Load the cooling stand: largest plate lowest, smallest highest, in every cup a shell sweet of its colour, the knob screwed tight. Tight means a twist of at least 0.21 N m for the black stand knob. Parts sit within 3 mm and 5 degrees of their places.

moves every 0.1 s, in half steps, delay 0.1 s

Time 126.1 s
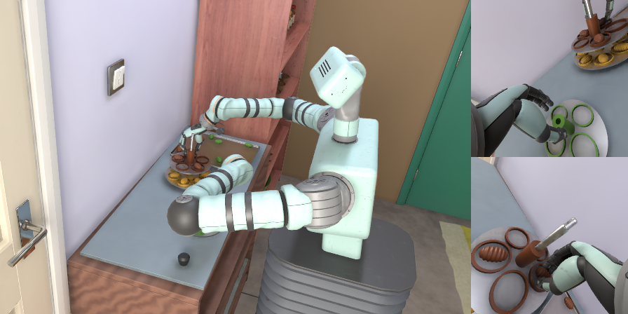C531 R484716616500600500400500495016t513524604i518552605m503552605e575677647 L500720544503599514597500476045t513490604i518432605m503432605e492670463

hold
hold
Rt500506499
R502498500
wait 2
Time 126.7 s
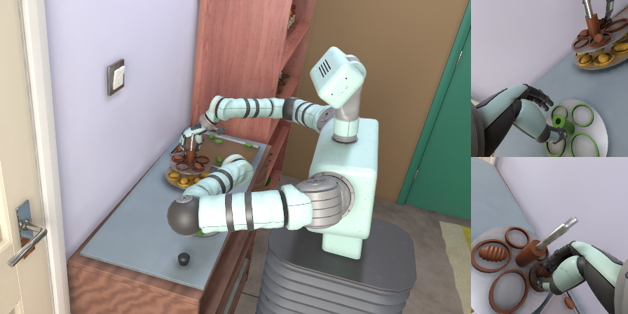C531 R484716616500600500400500495016t513524604i518552605m503552605e575677647 L500720543503599514597500476045t513490604i518432605m503432605e492670463

hold
Rt500503500i500498500m500499500
Rt500500499i500499500m500499500
Rt500499500i500501500m500501500
Rt500498500i500502500m500502500
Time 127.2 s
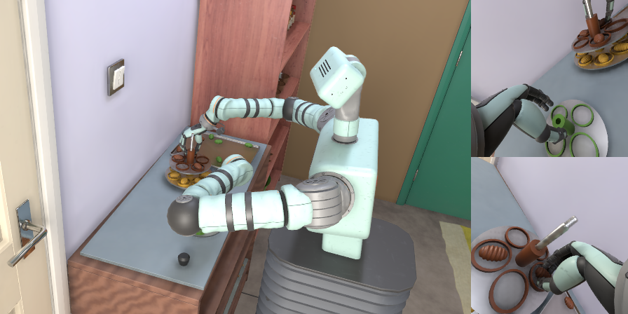C531 R484716616500600500400500495017t513523604i518552605m503553605e575677647 L500720543503599514597500476045t513490604i518432605m503432605e492670463

Rt500498500i500503500m500503500
hold
Rt501500500i500503500m500502500
Rt500501500m500502500
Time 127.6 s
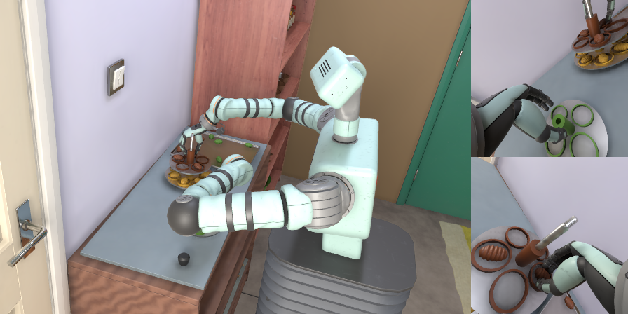C531 R484716616500600500400500495022t513521604i518556605m503556605e575677647 L500720543503599514597500476045t513490604i518432605m503432605e492670463

R502494498t500501500
R502488498
R502480498
R502474498t500499500
R502470498
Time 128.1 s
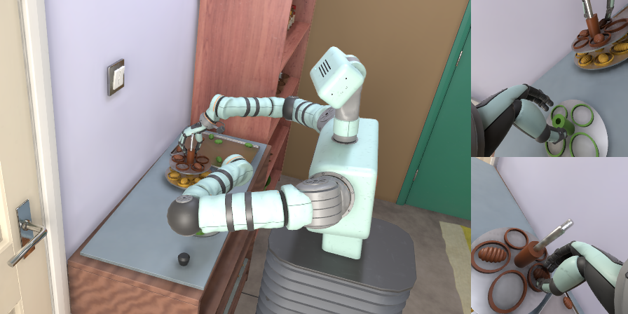C531 R484714616500600500400500495022t513522604i518557605m503557605e575676647 L500720544503599514597500476045t513490604i518432605m503432605e492670463

R502470498
R502478498
hold
hold
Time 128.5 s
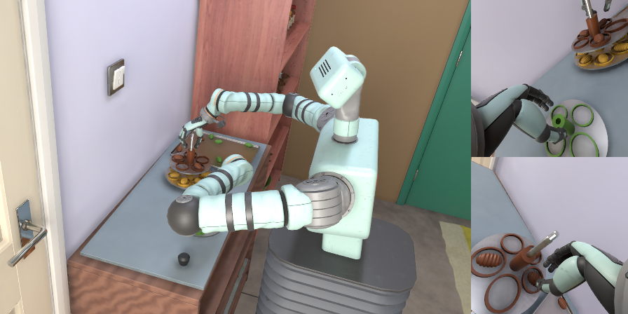C531 R484709616500600500400500495023t513521604i518557605m503557605e575673648 L500720543503599514597500476045t513490604i518432605m503432605e492670463

hold
R503498508500510500500t500494500i500506500m500506500
R503500520498520500500i500507500m500507500
R505502530498526500500
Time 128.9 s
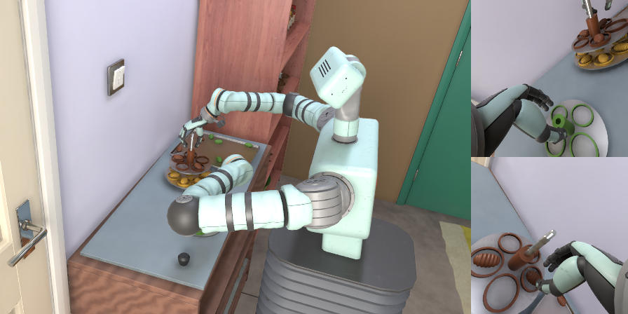C531 R484709618500600500400500500028t513519604i518559605m503560605e575673648 L500720543503599514597500476045t513490604i518432605m503432605e492670463

R506504536498532500500
R506504538496536501500
R506504540498538500500
R506504540498536500500
